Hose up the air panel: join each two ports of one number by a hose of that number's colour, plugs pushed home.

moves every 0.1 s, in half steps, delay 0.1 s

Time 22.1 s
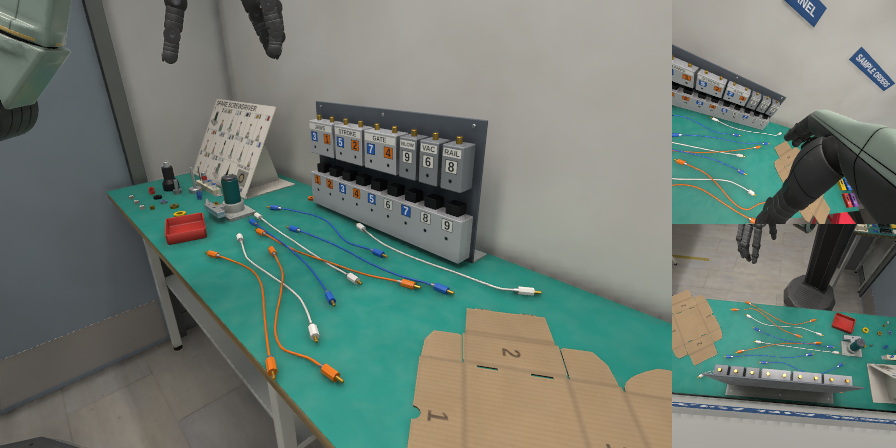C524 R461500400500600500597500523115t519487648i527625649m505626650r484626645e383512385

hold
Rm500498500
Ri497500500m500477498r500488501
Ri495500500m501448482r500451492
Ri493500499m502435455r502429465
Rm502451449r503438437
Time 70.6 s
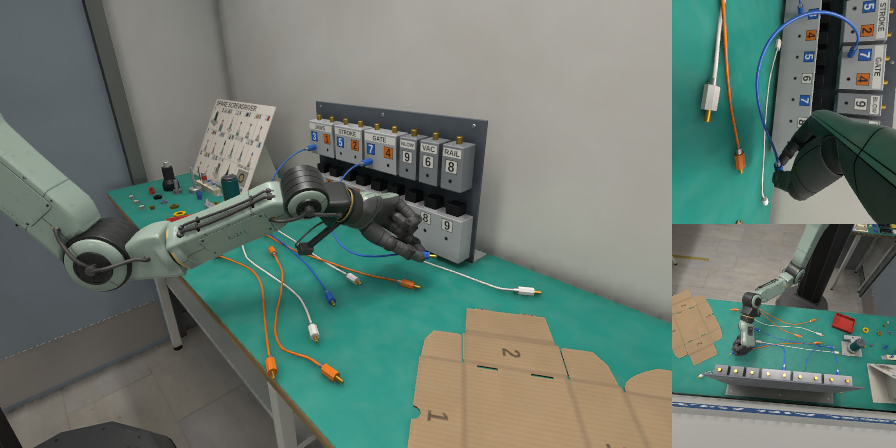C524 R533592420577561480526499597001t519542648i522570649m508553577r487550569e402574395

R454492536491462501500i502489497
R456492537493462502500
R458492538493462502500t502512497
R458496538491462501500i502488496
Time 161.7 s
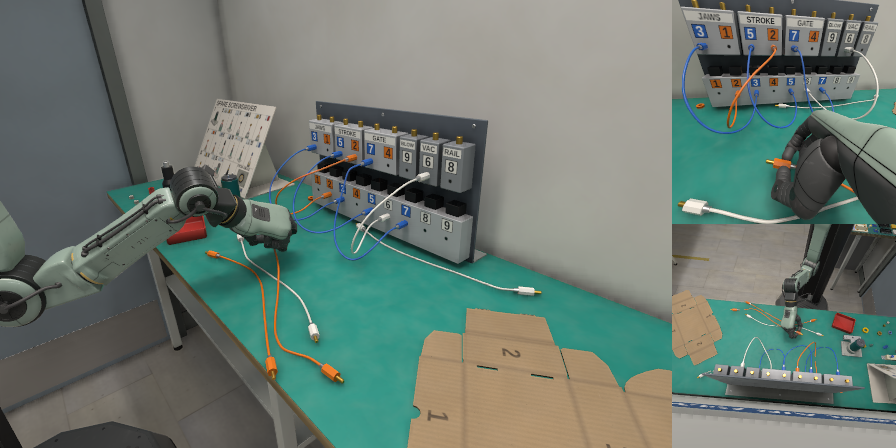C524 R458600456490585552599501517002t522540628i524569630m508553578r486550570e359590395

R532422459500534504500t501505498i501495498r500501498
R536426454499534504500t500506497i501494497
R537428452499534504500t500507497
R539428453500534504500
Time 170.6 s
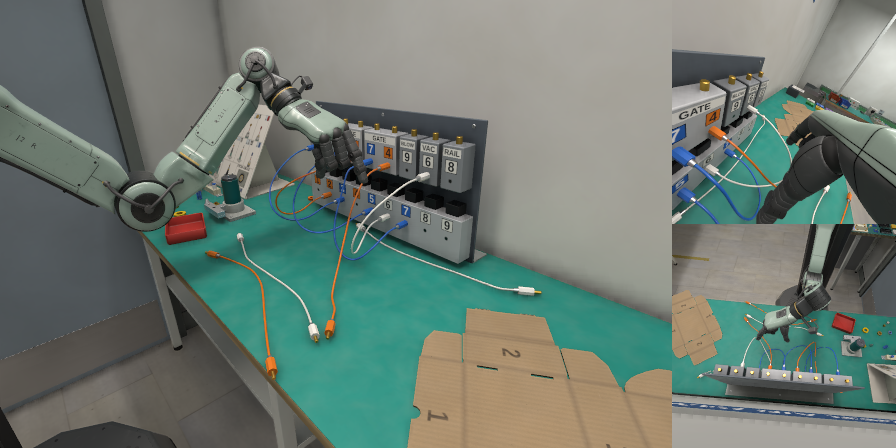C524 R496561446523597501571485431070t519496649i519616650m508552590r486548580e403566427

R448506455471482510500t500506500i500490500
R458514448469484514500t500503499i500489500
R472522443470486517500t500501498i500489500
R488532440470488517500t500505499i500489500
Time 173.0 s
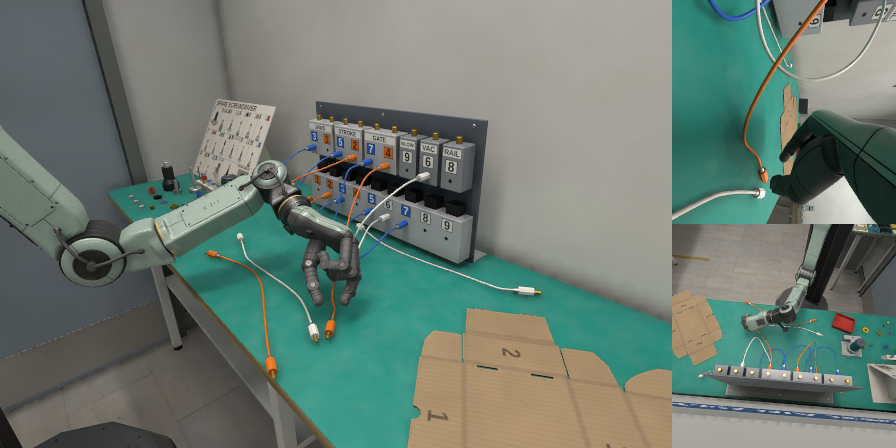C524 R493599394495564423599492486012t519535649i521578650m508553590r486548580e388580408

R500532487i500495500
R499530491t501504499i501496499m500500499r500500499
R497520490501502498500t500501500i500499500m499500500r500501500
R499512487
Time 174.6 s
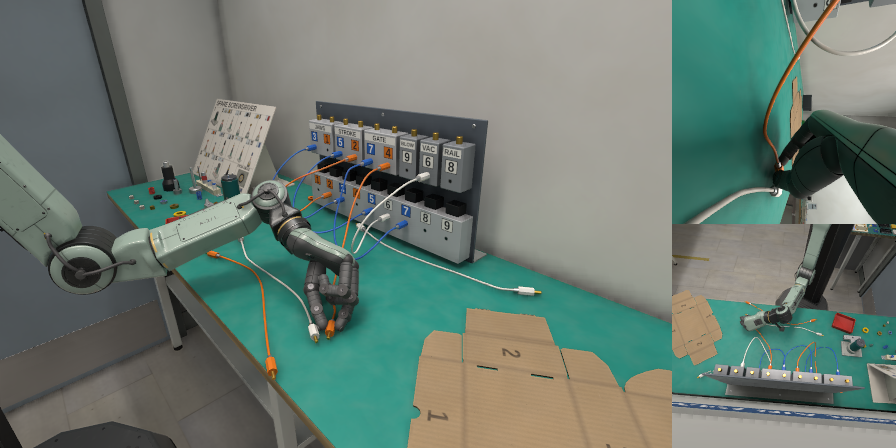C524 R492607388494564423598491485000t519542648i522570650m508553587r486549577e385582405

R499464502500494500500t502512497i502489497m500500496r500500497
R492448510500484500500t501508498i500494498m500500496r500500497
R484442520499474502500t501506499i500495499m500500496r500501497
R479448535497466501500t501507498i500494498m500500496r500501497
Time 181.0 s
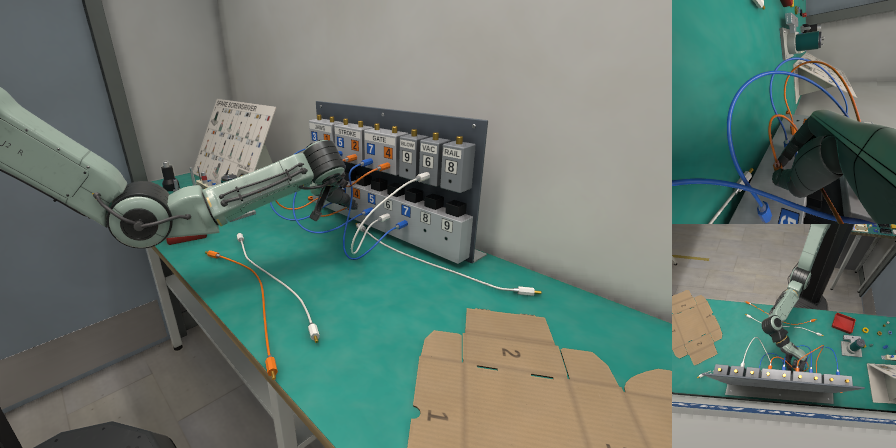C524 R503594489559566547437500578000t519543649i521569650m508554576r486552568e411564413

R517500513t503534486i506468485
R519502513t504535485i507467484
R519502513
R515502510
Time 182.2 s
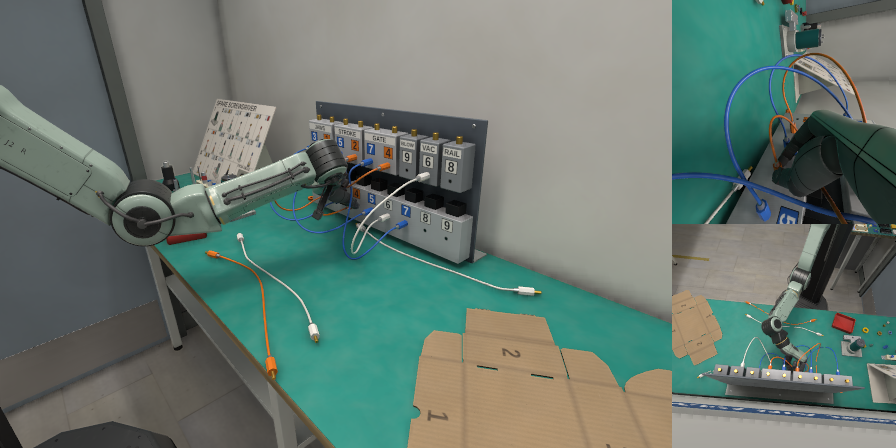C524 R504594490559565547437500578000t520543649i522569650m508554576r486552568e412564413

Rt500494500i499506500m500499507r500497511
Rt500493500i499507500m499499510
Rt500493500i499508500r500499506
Ri499504500m500499504r500500503
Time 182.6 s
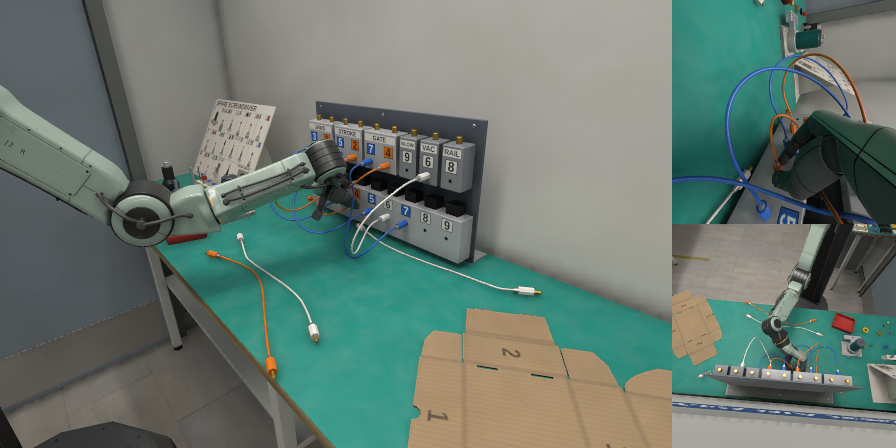C524 R504594489559565547437500578006t519538648i521574650m508552586r486548578e411564413

Rt500499500m500500502
R498498499i500499500
R490486492
R478474483
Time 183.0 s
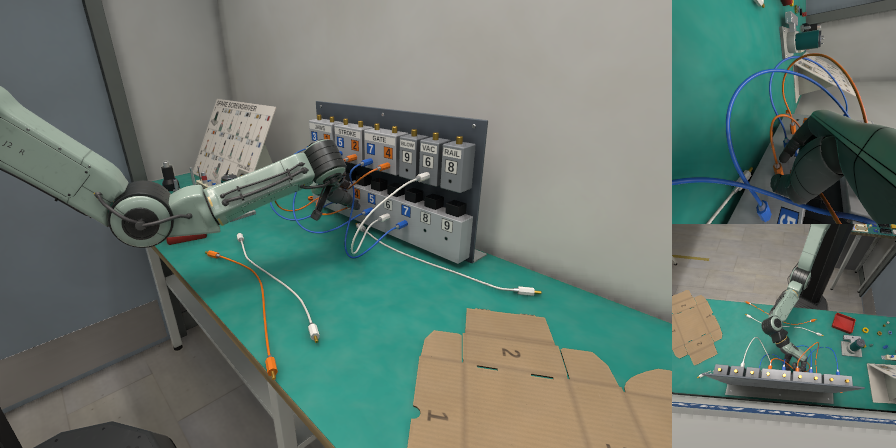C524 R503594489559566547437500578010t519536648i521577650m508552589r486548580e411564413

R457468467
R438468449
R427478439
R422484435
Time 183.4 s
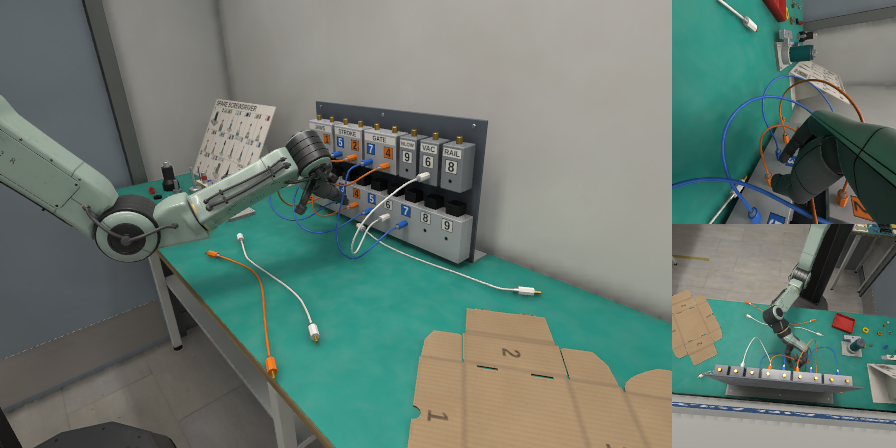C524 R492586480559565547437500578009t519536648i521576650m508552589r486549580e401574407

R421490436
R423492433
R429494427
R438494419
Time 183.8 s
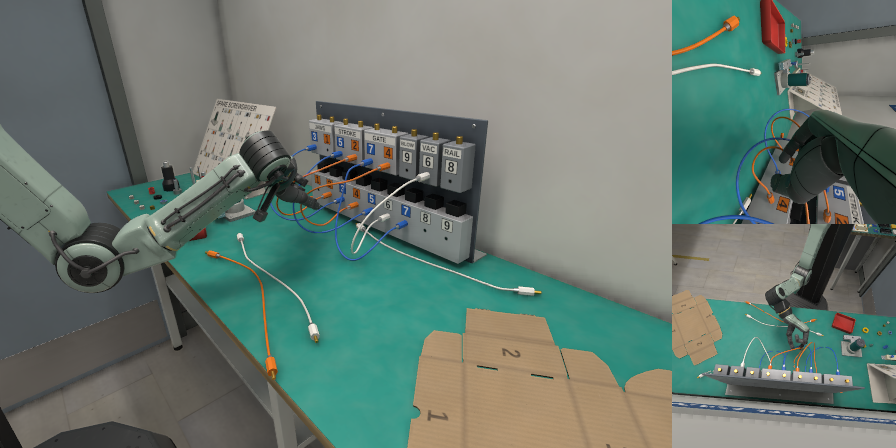C524 R477584468559565547438500578009t519536648i521576650m508552589r486549580e390580401

R457496416
R476498416
R491500433
R498502454
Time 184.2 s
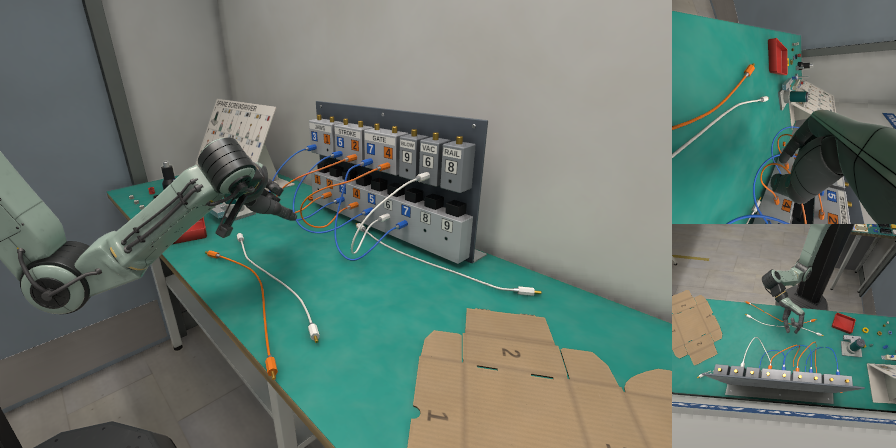C524 R467583450559565547437500578009t519536648i521576650m508552589r486549580e381585394

R502502477
hold
hold
R500500500
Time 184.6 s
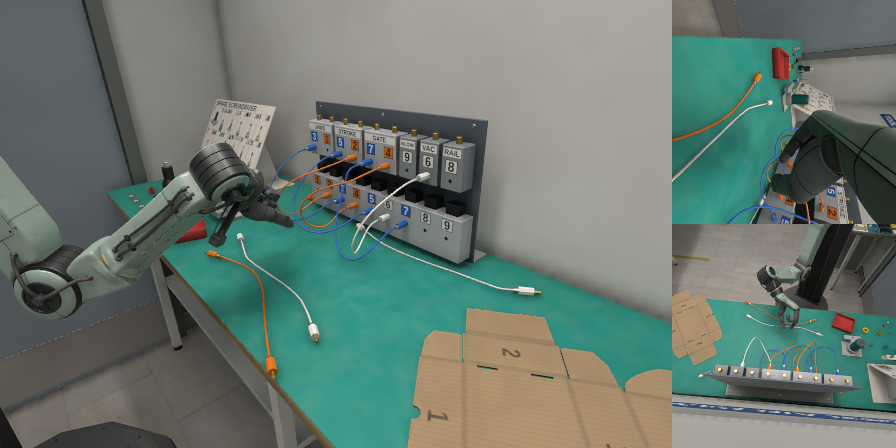C524 R466583444559565548437500578009t519536648i521576650m508552589r486549580e380585392

B501500500
B508500500
B517500500
B522500500
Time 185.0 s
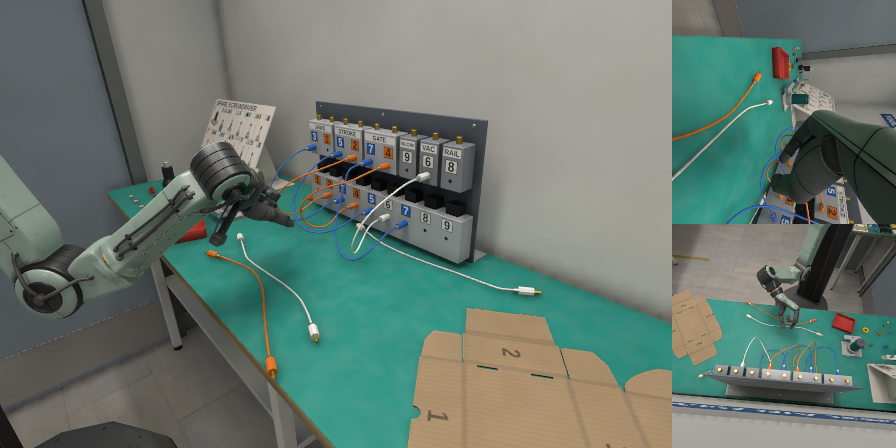C524 R468583444559565547437500578009t519536648i521576650m508552589r486549580e384585393

B516500500
hold
hold
hold
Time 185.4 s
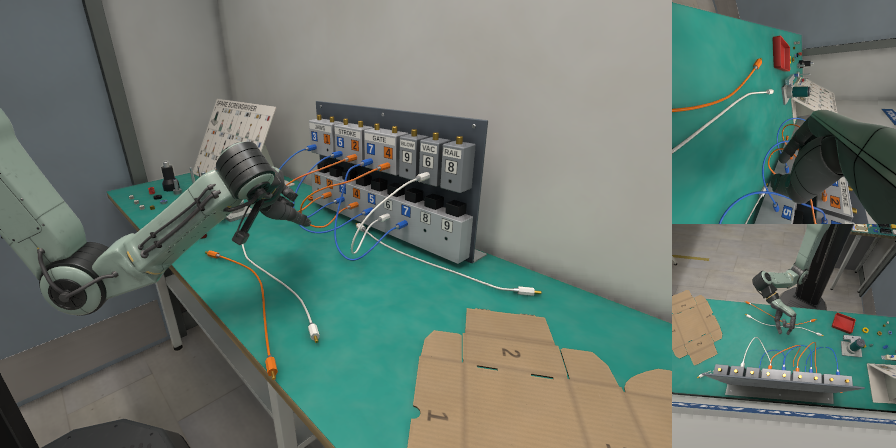C524 R475584446558566547437500578009t519536648i521576650m508552589r486549580e388585394

hold
hold
hold
hold
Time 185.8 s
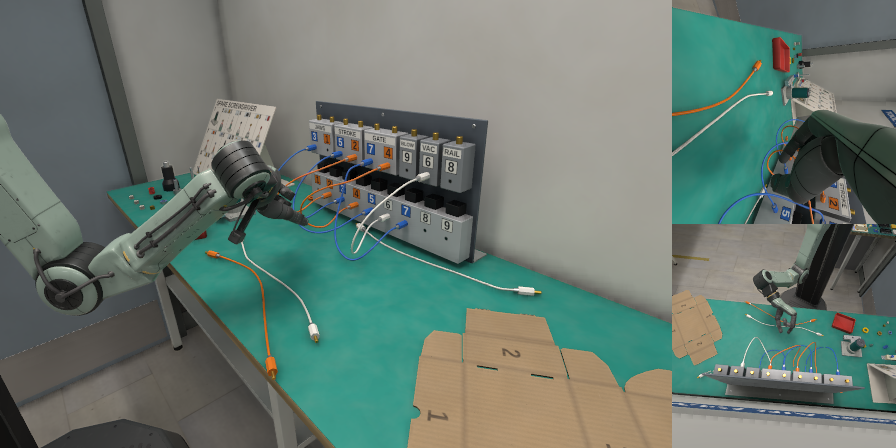C524 R474583445559566547437500578009t519536648i521576650m508552589r486549580e388585394

R500500496500506500500t500497500i499503500
R502502488500514500500
R501504479501522498500
R501502475503530499500i500501500
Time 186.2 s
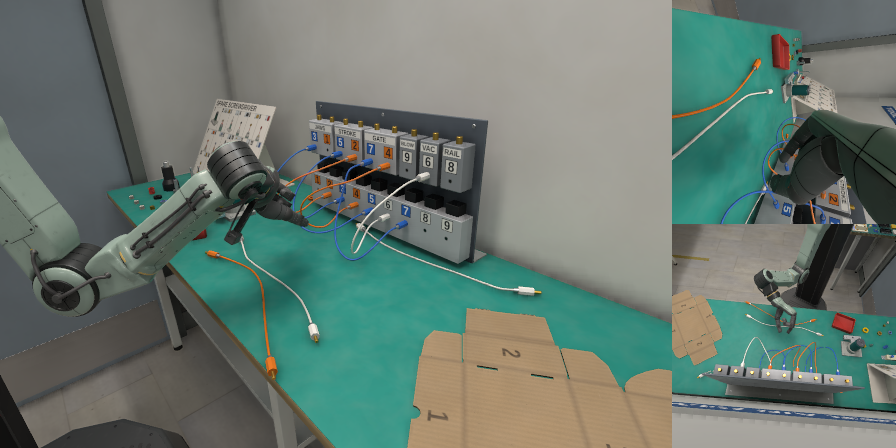C524 R474583444561566544441500581012t519534648i520578650m508552589r486549580e386585394

R502504473503534499500
R502506471501536498500
R505506470501536498500
R505504470503536499500
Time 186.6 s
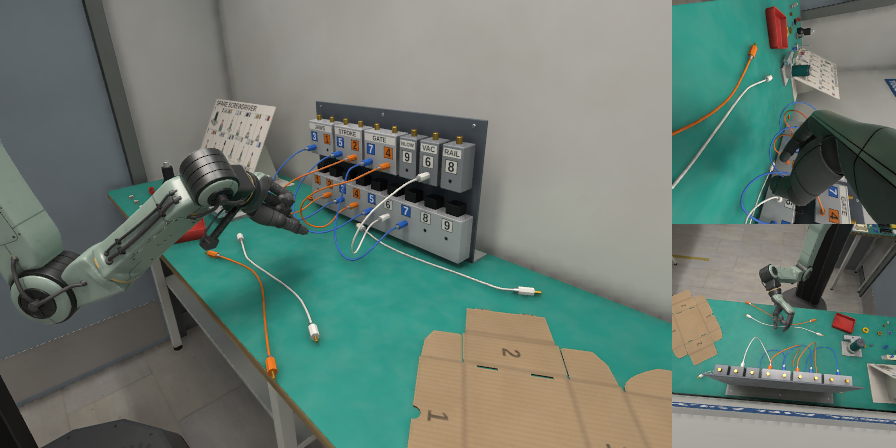C524 R475584436572565526466499594013t519533648i521579650m508552589r486549580e373589393

R503504469503536499500
R502504471501536498500
R504504472501538498500
R506504472501538498500
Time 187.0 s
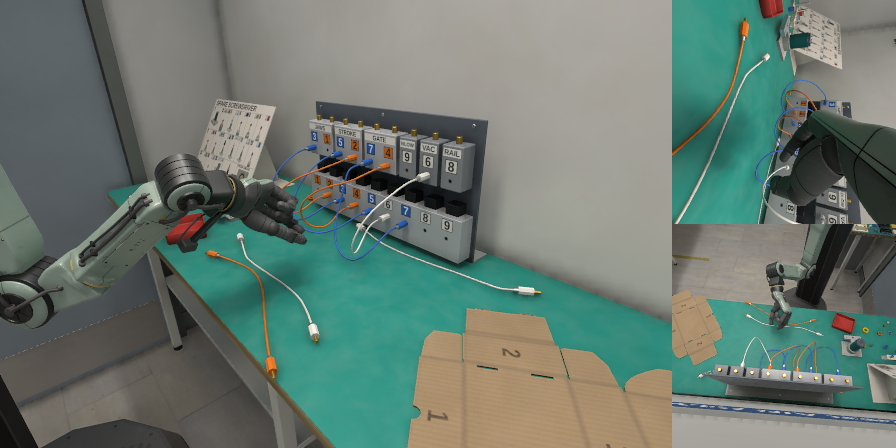C524 R476585429577564507493498600013t519533648i521579650m508552589r486549580e363590393

R505504470501536498500
R505504470501536498500
R507506470501536498500
R507504470501536498500
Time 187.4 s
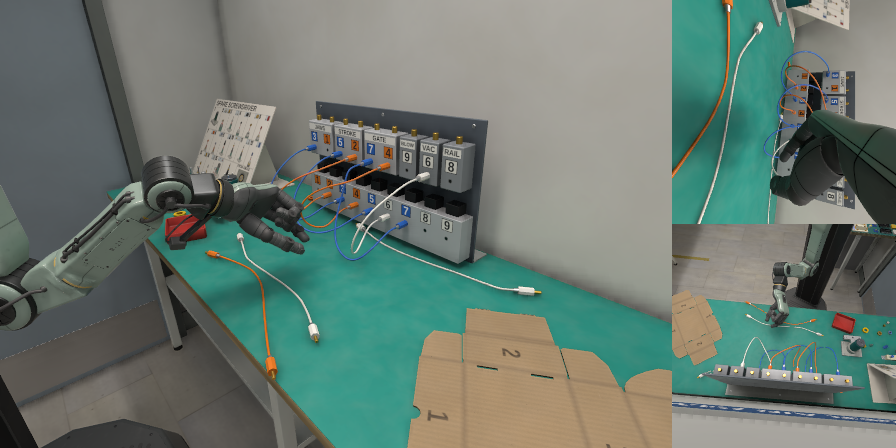C524 R478586421576564485522497598013t519533648i521579650m508552589r486549580e357590393

R507504470501536498500
R507504470501536498500
R507504470501536498500
R507504470501536498500
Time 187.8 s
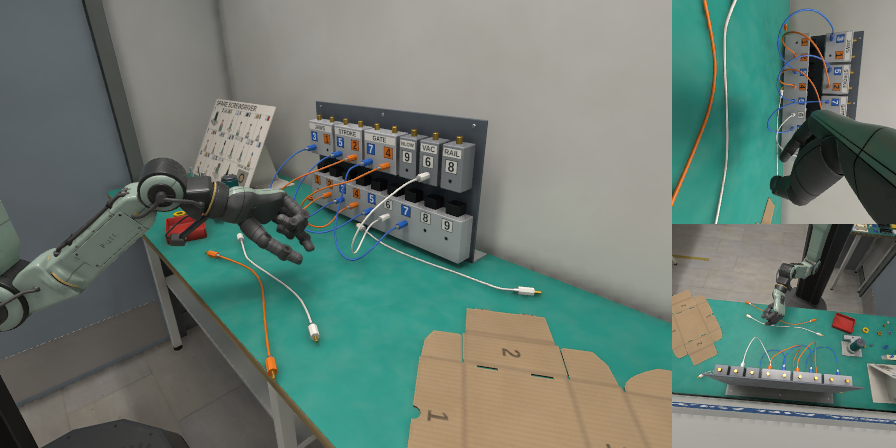C524 R479587413570563466547495588013t519533648i521579650m508552589r486549580e354591393

R509506471503536499500
R509508471503536499500
R509508471501536498500
R509508471500536500500
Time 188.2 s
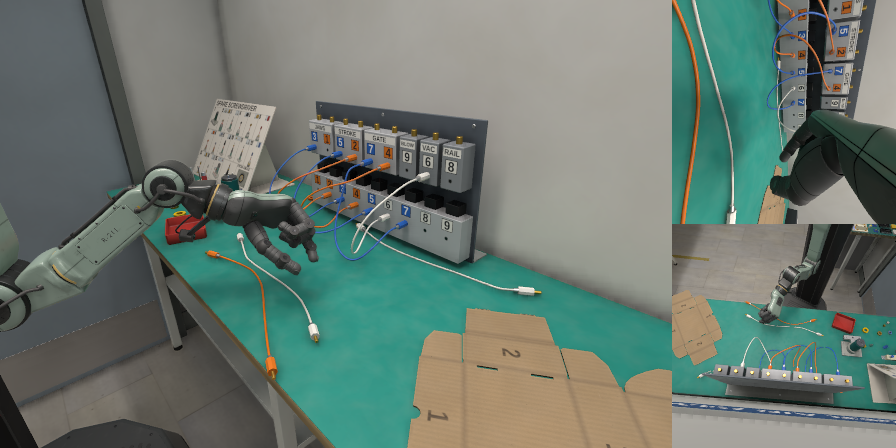C524 R481589406558563449569493572013t519533648i521579650m508552589r486549580e355591393

R509510471500536500500
R509510471501536498500
R509514471501536498500
R510518474501536498500
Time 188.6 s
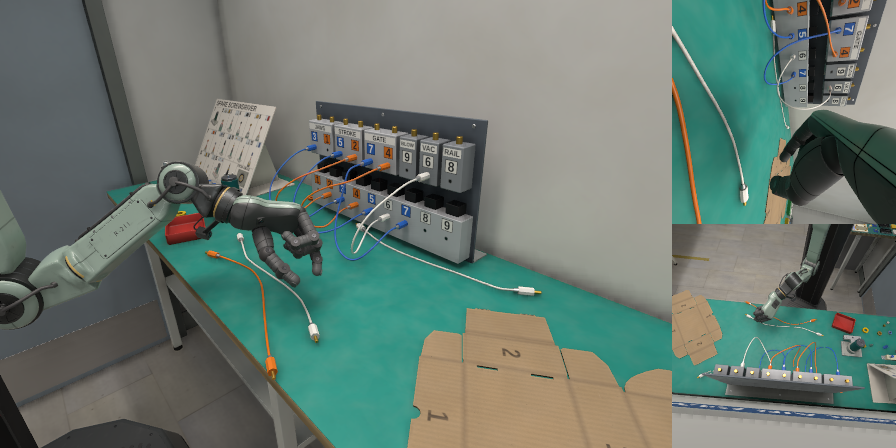C524 R482591400545564437585492553013t519533648i521579650m508552589r486549580e358590394

R508520478500534500500
R507524481500530500500
R506526485501522498500
R503528491500512500500
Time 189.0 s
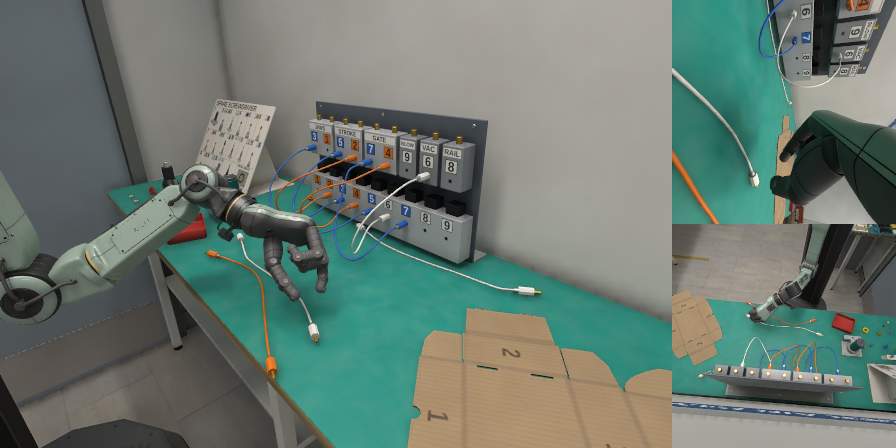C524 R483595394528564428595491529013t519533648i521579650m508552589r486549580e364590396

R501516496500504500500
hold
R500500500
hold
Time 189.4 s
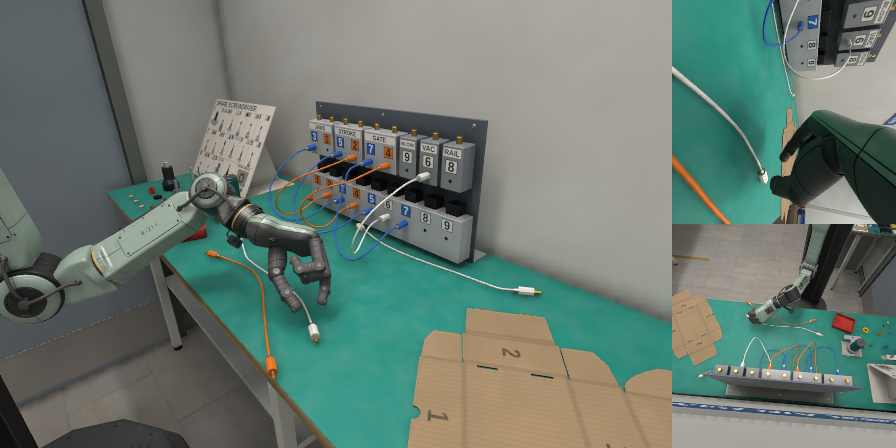C524 R483599393524564427597491524013t519533648i521579650m508552589r486549580e364590396

R501502498t501501500i500499500
R502512488t500505500i500496500
R504522478
R506530472i500496500
R505534474t500501500i500499500
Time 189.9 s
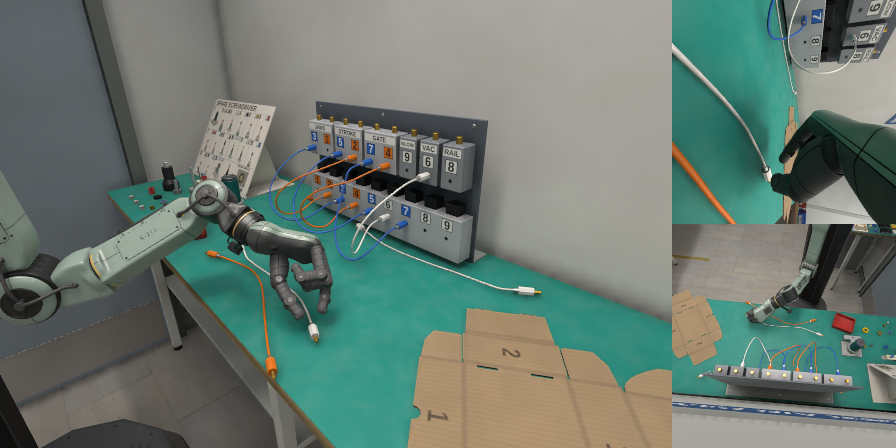C524 R484602389524564427597491524008t519537648i521575650m508552589r486549580e363590396

R504528484t501503499i501497499m500500499r500500499
R502520494t500500501i500499500m500500501
R501510498t500499500
Rt501504499i500496499m500500499r500500499
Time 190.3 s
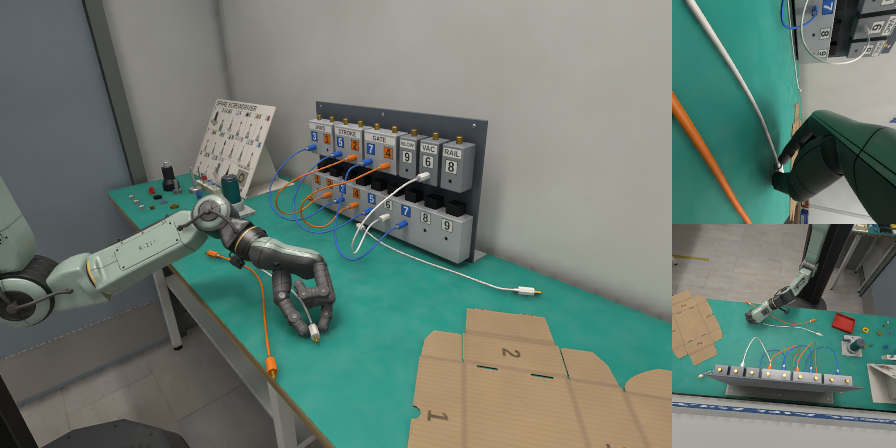C524 R485607387524564427597491524004t518539648i521573650m508552590r486549579e362590395

Rt502510497i501489497m500499496r500500496
Ri501490498
Rt503512497i502490497m500500496r500500496
R500498500m500500496r500500497
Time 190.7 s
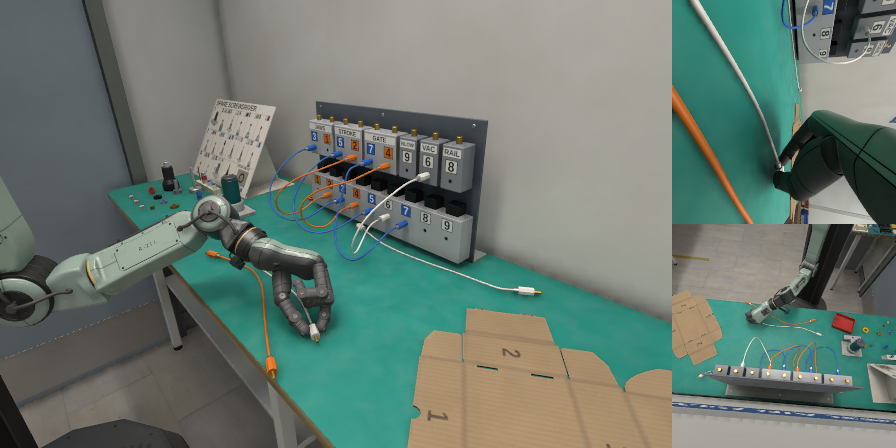C524 R485608387524564427597491524000t518541647i522570649m508552586r486549575e362590395

R500484500t503512497i502489496m500500496r500500497
R500466500500494500500t502509497i501491497m500500496r500501497
R502450505497482501500t501505499i500496499m500500496r500501497
R502448511495472502500t501504499i500497499m500500496r500501497
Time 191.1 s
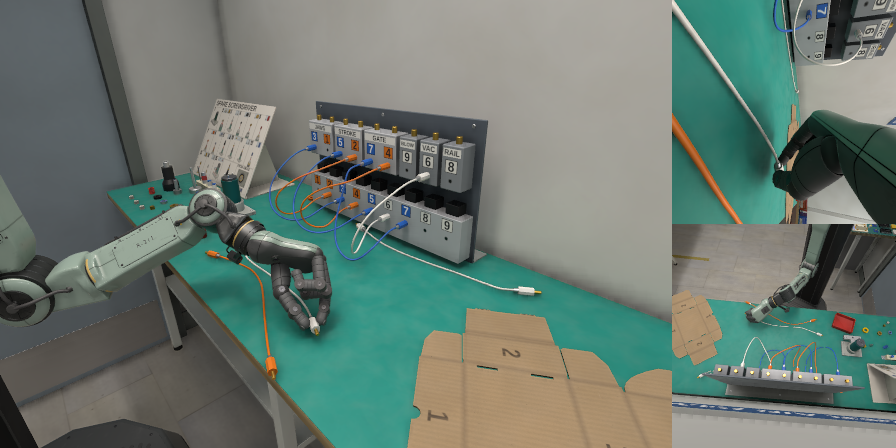C524 R485601387528563428595492530000t519541648i522570649m508552581r486549572e362590395

R508454520495466502500i500496499m500501497r500501497
R512464526495464502500t501506498i501494498m500501498
R516472532495464502500t501508498i501493498m500501498r500501498
R516478536496464500500t501509497i501491497m500501498r500501499
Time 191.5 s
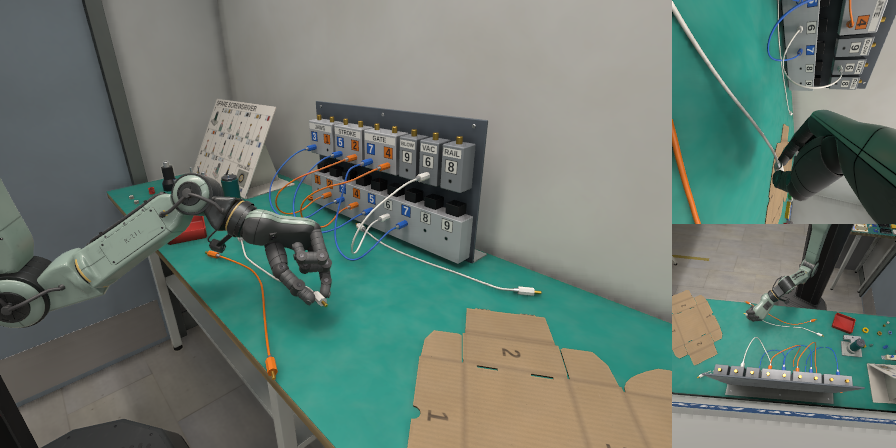C524 R487593392543561434585495552001t519541648i521570649m508553578r486550569e361590394

R518486537496464500500t502510497i502490497r500501499
R520490537495462502500t502511497i502489496
R522490538495462502500
R522494538495464502500t501511497
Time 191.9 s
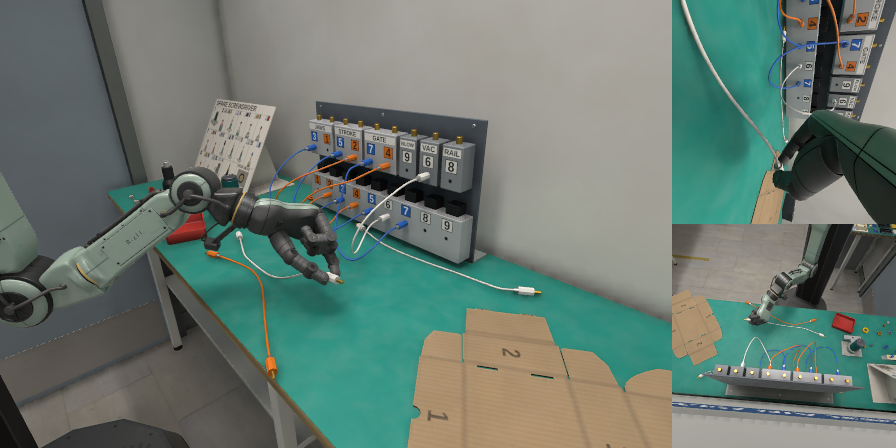C524 R493590402562559448565499576001t519542648i522570649m508554576r486551568e364590394

R522496538497464503500
R523496534497462503500
R525498535495462502500
R528498534495464502500
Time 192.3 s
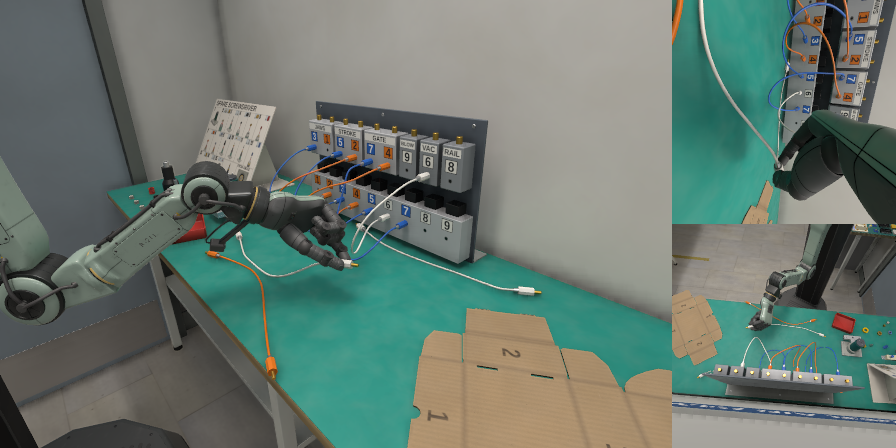C524 R498589410572559463544503590001t519542648i522569649m508554576r486551568e369589394

R530500533497464503500
R531502531497462503500
R531504531495462502500
R534504530495464502500
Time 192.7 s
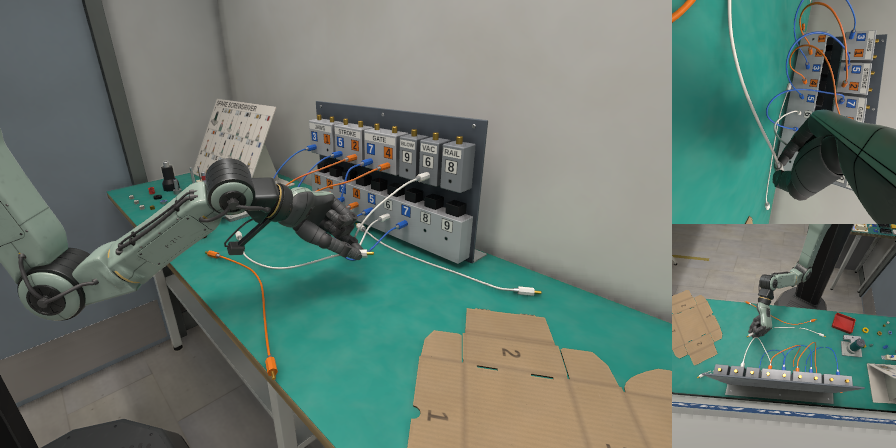C524 R506589419579559484514508599001t519542648i522570649m508554576r486551568e382587394

R536504528495464502500
R537504527495462502500
R535506526497462503500
R538506525497464503500
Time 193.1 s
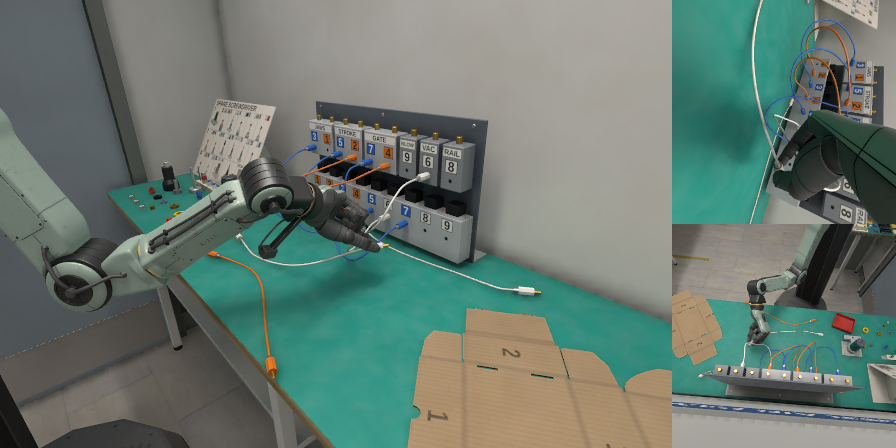C524 R513590425580560502489512599001t519542648i522570649m508554576r486551568e393583393

R538506525495464502500
R539506527495464502500
R539508527495464502500
R540508525495464502500
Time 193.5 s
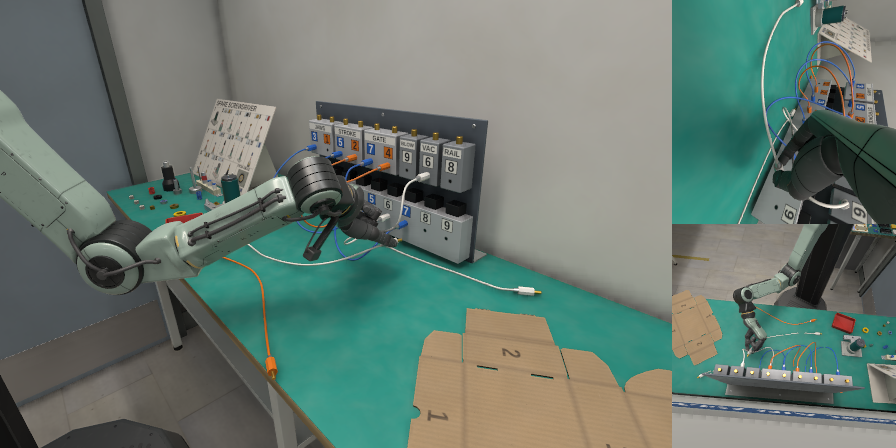C524 R521592432576561521462515591001t519542648i522570649m508554576r486551568e408575393

R540506525495466502500
R541506528495470502500
R536504528497480503500
R530504524499492502500
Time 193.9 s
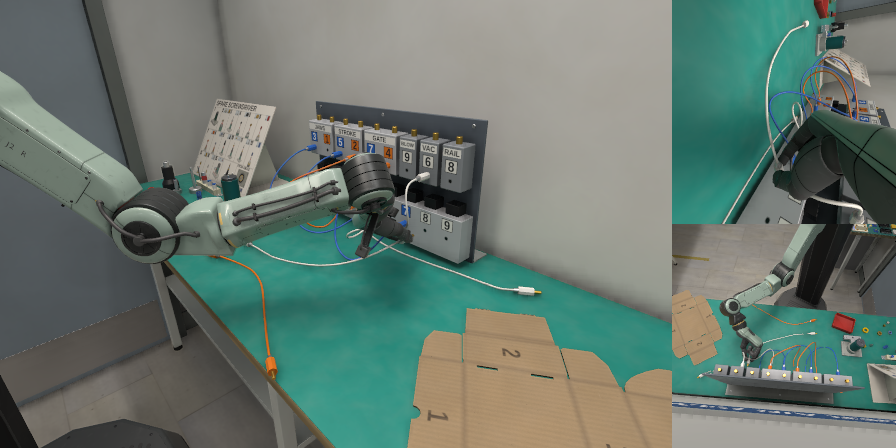C524 R531594440567564538440517578001t519542648i522570649m508554576r486551568e428559394

R518502515
hold
Rt502508498i501493498
Rt501504499i500497499
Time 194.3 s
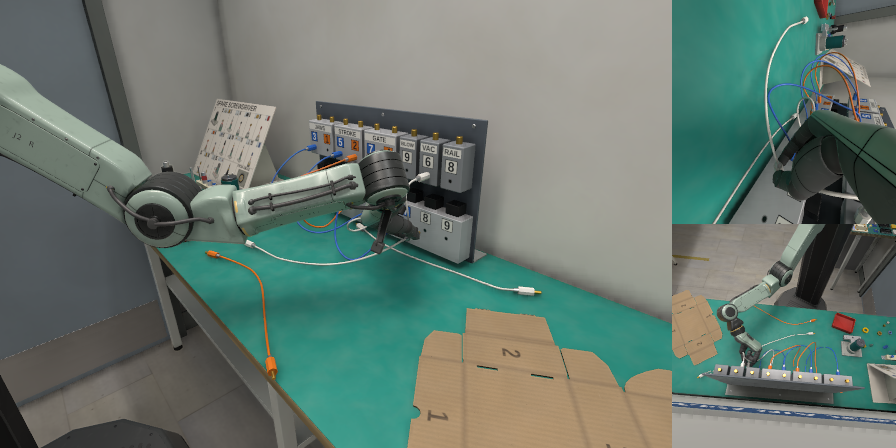C524 R533594441567564538440517578001t519542648i522570649m508554576r486551568e430556395

Rt501505499i500496499m500500501
R503502503t501510497i501491497r500500501
R509502505t502513496i502488496
R512500509500502500500
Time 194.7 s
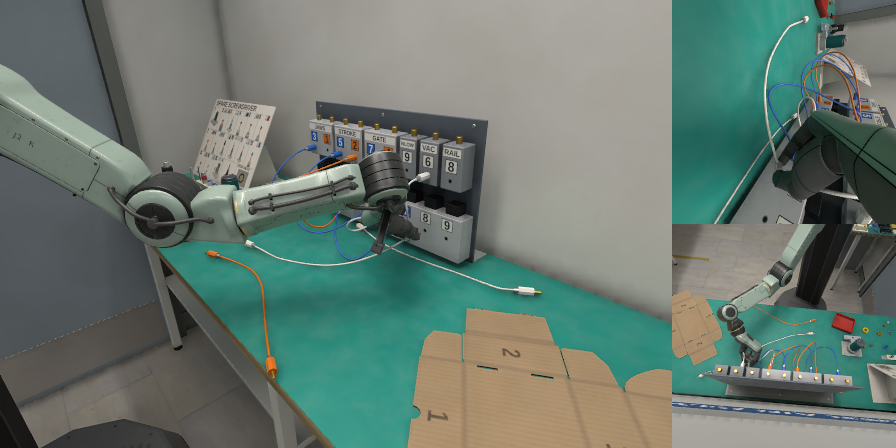C524 R534594442567564538440517578001t519542648i521570649m508554577r486551568e430556395

R512500509m500500499r500500499
R508500507501502498500
R506498507
R504500506
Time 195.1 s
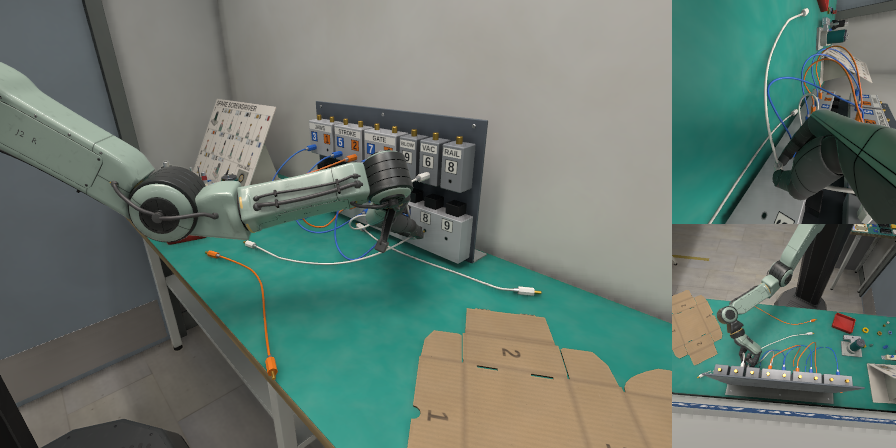C524 R536595443568563537441517579000t519542648i522570649m508554576r486551567e432554396

R507498505
R505500504
R505500504
R505500504t502513496i502487496
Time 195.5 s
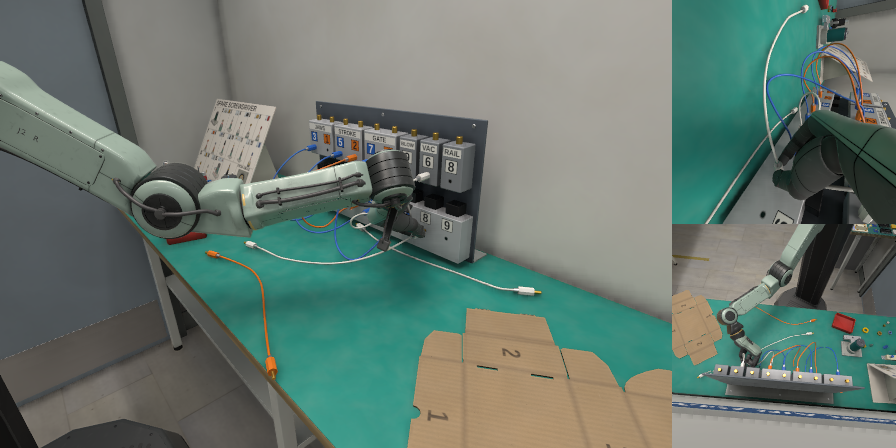C524 R537594445568563537441517579000t519542648i522570649m508554576r486551567e433553397

R507498505t502515495i502485495
R511500506t502518494i503482493
R514500509t503522492i504478491
R515500510t503526490i504475489
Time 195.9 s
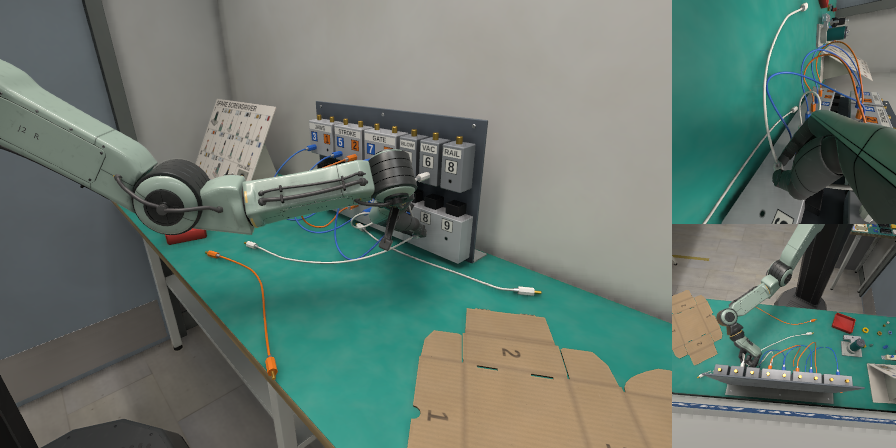C524 R538594446568563537441517579000t520542648i522569649m508554576r486551567e435551397

R515498510t503529488i505473488
R515500512t503532486i502470485
R513506511i494472486
R516502514i501470485
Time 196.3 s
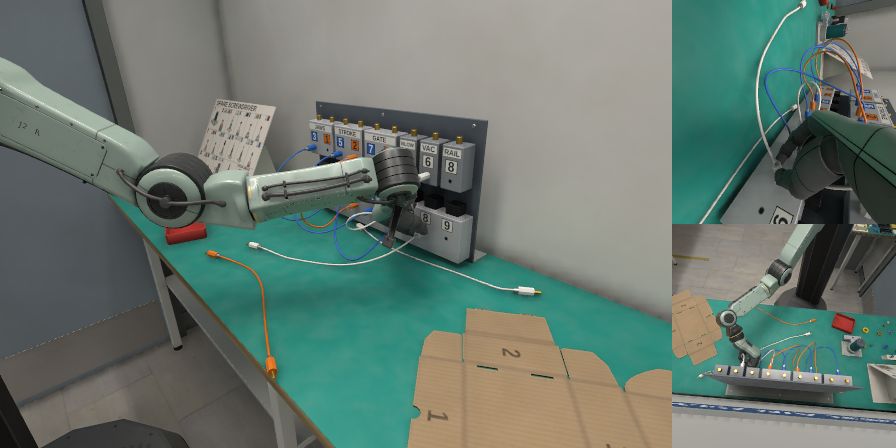C524 R539594446568564537441517579000t516545647i525569649m508554576r486551567e436549398

R518500515
hold
hold
hold
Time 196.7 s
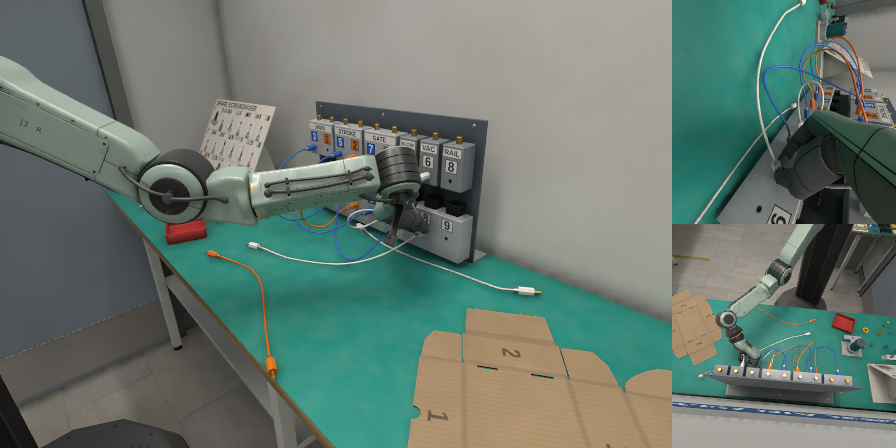C524 R540594447568564537441517579000t518546647i523569649m508553575r486551567e437548398

R507504505
R502502501
R497502497
R495502496t505528489i505470486
